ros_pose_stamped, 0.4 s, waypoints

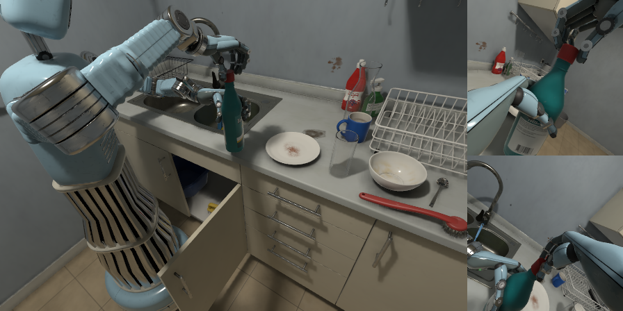R 534 -28 1184, 10 10 -99, 75 65 14, 32, tips 16 65 127, 25 114 127, 6 112 127, -11 108 122, -27 110 106. L 528 -38 1039, -4 -91 -42, -99 8 -7, 67, tips 15 -44 128, 24 -126 128, 6 -128 128, -11 -129 123, -27 -129 106. Camera 448 -744 1450, 8 77 -63, 98 -17 -8
right_pose: {position: {x: 0.5340, y: -0.0283, z: 1.1836}, orientation: {x: 0.416, y: 0.907, z: 0.065, w: 0.027}}
right_gripper: {position: 0.0321}
right_thumb: {thumb_x: 0.0163, thumb_y: 0.0646, thumb_z: 0.1271}
right_index: {index_x: 0.0251, index_y: 0.1141, index_z: 0.1275}
right_middle: {middle_x: 0.0063, middle_y: 0.1122, middle_z: 0.1275}
right_ring: {ring_x: -0.0111, ring_y: 0.1078, ring_z: 0.1225}
right_little: {little_x: -0.0275, little_y: 0.1104, little_z: 0.1061}
left_pose: {position: {x: 0.5285, y: -0.0381, z: 1.0389}, orientation: {x: 0.555, y: -0.632, z: 0.389, w: 0.375}}
left_gripper: {position: 0.0667}
left_thumb: {thumb_x: 0.0155, thumb_y: -0.0436, thumb_z: 0.1285}
left_index: {index_x: 0.0243, index_y: -0.1260, index_z: 0.1276}
left_middle: {middle_x: 0.0062, middle_y: -0.1277, middle_z: 0.1277}
left_ring: {ring_x: -0.0111, ring_y: -0.1294, ring_z: 0.1233}
left_little: {little_x: -0.0270, little_y: -0.1294, little_z: 0.1063}

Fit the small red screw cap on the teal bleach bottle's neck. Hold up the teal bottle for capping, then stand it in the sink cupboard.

right_pose: {position: {x: 0.5334, y: -0.0272, z: 1.1743}, orientation: {x: 0.415, y: 0.907, z: 0.066, w: 0.028}}
right_gripper: {position: 0.0294}
right_thumb: {thumb_x: 0.0164, thumb_y: 0.0659, thumb_z: 0.1270}
right_index: {index_x: 0.0249, index_y: 0.1120, index_z: 0.1273}
right_middle: {middle_x: 0.0063, middle_y: 0.1123, middle_z: 0.1274}
right_ring: {ring_x: -0.0111, ring_y: 0.1080, ring_z: 0.1224}
right_little: {little_x: -0.0274, little_y: 0.1106, little_z: 0.1060}
left_pose: {position: {x: 0.5280, y: -0.0377, z: 1.0404}, orientation: {x: 0.555, y: -0.633, z: 0.388, w: 0.374}}
left_gripper: {position: 0.0521}
left_thumb: {thumb_x: 0.0158, thumb_y: -0.0563, thumb_z: 0.1290}
left_index: {index_x: 0.0237, index_y: -0.1129, index_z: 0.1267}
left_middle: {middle_x: 0.0063, middle_y: -0.1203, middle_z: 0.1266}
left_ring: {ring_x: -0.0106, ring_y: -0.1255, ring_z: 0.1235}
left_little: {little_x: -0.0259, little_y: -0.1273, little_z: 0.1065}
